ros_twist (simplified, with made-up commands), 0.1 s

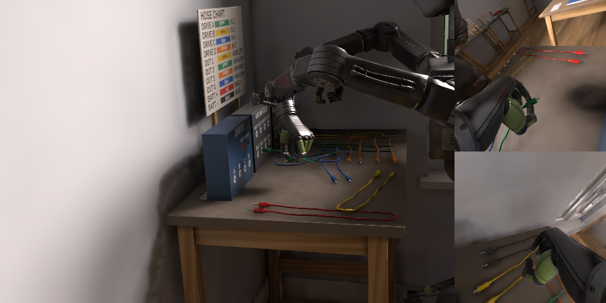R 440 -401 124, 16 -18 -97, -74 -67 1, 9, tips 17 30 106, 18 64 108, 6 44 74, -10 41 66, -22 39 60. L 464 147 59, 12 13 -98, 81 -59 2, 1, tips 17 -35 105, 19 -57 108, 6 -45 63, -10 -42 56, -22 -41 51. Base. Camera 143 1615 504, 32 -91 -26, -95 -31 -7

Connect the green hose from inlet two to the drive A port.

right_twist: {linear: {x: 0.000, y: 0.000, z: 0.000}, angular: {x: 0.00, y: 0.00, z: 0.00}}
right_gripper: {position: 0.009}
right_thumb: {thumb_x: 0.000, thumb_y: 0.000, thumb_z: 0.000}
right_index: {index_x: 0.000, index_y: 0.000, index_z: 0.000}
right_middle: {middle_x: 0.000, middle_y: 0.000, middle_z: 0.000}
right_ring: {ring_x: 0.000, ring_y: 0.000, ring_z: 0.000}
right_little: {little_x: 0.000, little_y: 0.000, little_z: 0.000}
left_twist: {linear: {x: 0.042, y: 0.141, z: 0.000}, angular: {x: -0.04, y: -0.02, z: -1.03}}
left_gripper: {position: 0.000}
left_thumb: {thumb_x: 0.000, thumb_y: 0.000, thumb_z: 0.000}
left_index: {index_x: 0.000, index_y: 0.000, index_z: 0.000}
left_middle: {middle_x: 0.000, middle_y: 0.000, middle_z: 0.000}
left_ring: {ring_x: 0.000, ring_y: 0.000, ring_z: 0.000}
left_little: {little_x: 0.000, little_y: 0.000, little_z: 0.000}
cmd_vel: {linear: {x: 0.000, y: 0.000}, angular: {z: 0.00}}
